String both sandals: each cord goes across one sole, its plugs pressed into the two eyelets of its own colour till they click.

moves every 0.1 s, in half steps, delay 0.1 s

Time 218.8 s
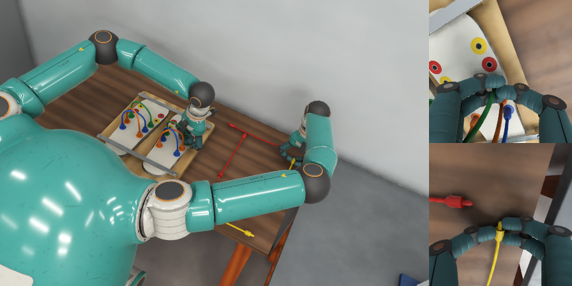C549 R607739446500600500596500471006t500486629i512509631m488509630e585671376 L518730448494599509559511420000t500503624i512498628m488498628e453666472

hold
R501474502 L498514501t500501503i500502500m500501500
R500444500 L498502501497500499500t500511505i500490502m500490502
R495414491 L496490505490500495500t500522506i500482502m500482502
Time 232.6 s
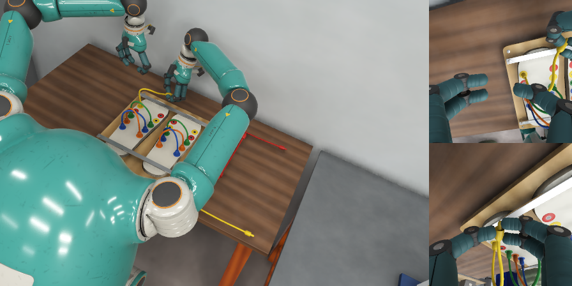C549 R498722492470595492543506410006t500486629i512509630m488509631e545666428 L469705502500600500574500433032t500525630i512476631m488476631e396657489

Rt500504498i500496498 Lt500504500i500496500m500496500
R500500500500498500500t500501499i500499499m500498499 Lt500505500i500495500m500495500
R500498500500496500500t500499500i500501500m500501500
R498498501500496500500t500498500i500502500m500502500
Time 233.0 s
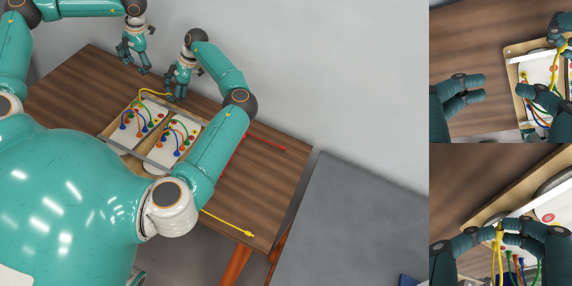C549 R498722492470595492543506410007t500485629i512509631m488509631e545666428 L469705502500600500574500433039t500529630i512472631m488472631e396657489

Rt500497500i500503500m500504500
R500500500t500496500i500506500m500505500
R504498500t500489501i500513500m500513500
R524484504500502500500t500492501i500512500
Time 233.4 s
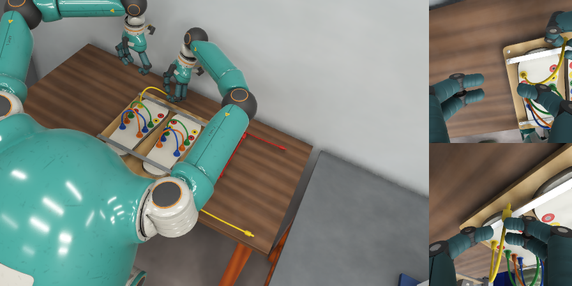C549 R498722492470595492545506411015t500481629i512514630m488514631e545666428 L469705502500600500574500433042t500530630i512471631m488471631e396657489

R547470509500504500500t500495500
R578470502500506496500
R601478486499510494500 L503500498499502498500
R611490468499512491500 L515500486495514491500
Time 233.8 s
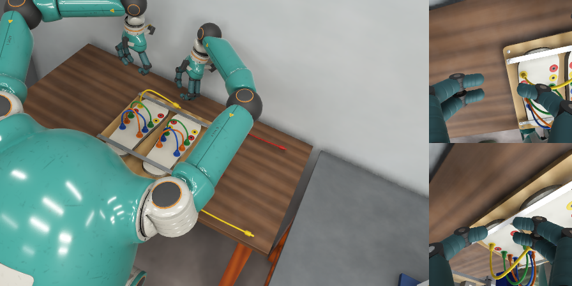C549 R511717493472596493541505409032t500475630i512524631m488524631e547664426 L469705502500600500574500433042t500530630i512471631m488471631e396657489

R611504456498514489500 L531500470491530482500
R611510452497514488500 L544500453488544472500
R611512452499514487500e555488441 L555500444487554463500
R611512452499514487500 L559500439489558458500
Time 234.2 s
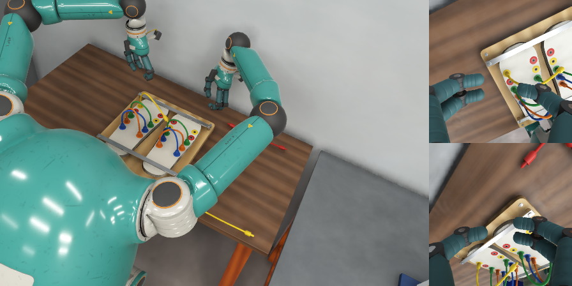C549 R536717484479598495532502405032t500475630i512524631m488524631e561662415 L477705494515598491553484417042t500530630i512471631m488471631e396660489

R610510450500516488500 L561500438494558455500
R610512450500516488500 L561500438497556453500
R611512452500514488500 L559500439501554451500
R609510453500514488500 L554508446503546454500
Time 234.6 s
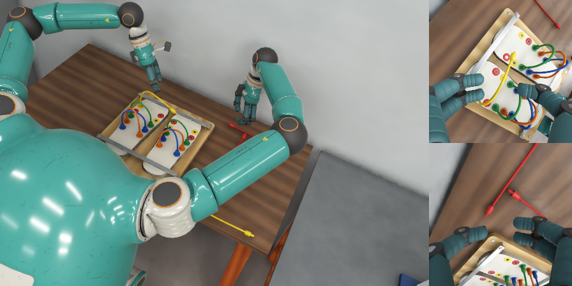C549 R561720473487599497520500402032t500475630i512524631m488524631e572661402 L491705480541588476505471404042t500530630i512471631m488471631e395668491

R609510453500514488500 L543520455505536462500e499542503
R608512451502514487500 L526532473503522477500e498532501
R605514453503514489500 L508538490501508490500
R590524460501512490500 L502526499
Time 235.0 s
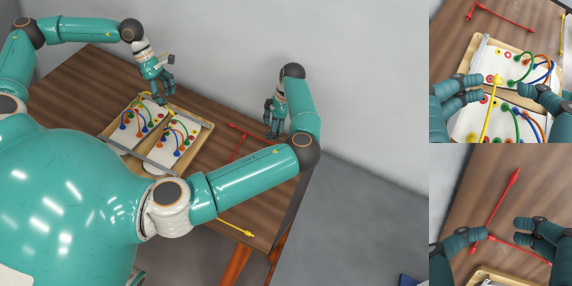C549 R585722463496600499510500400032t500475630i512524631m488524631e578661391 L500709472554578468477476406042t500530630i512471631m488471631e395677491

R569536470500510493500 L498510501
R539540483501506495500
R513540494e502508496
R500526500
